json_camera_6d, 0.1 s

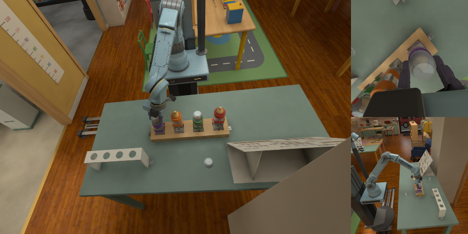R -75 19 808, 0 74 68, -86 -34 37, 44. Base. Camera 806, -13 -55 -82
{"arm": {"position": [-0.075, 0.019, 0.808], "rotation": [-0.506, 0.584, -0.634, -0.862, -0.341, 0.374], "gripper": 0.044}, "base": [0.000, 0.000, 0.000]}

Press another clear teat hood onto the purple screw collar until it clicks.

{"arm": {"position": [-0.071, 0.029, 0.825], "rotation": [-0.518, 0.601, -0.609, -0.855, -0.337, 0.395], "gripper": 0.035}, "base": [0.000, 0.000, 0.000]}
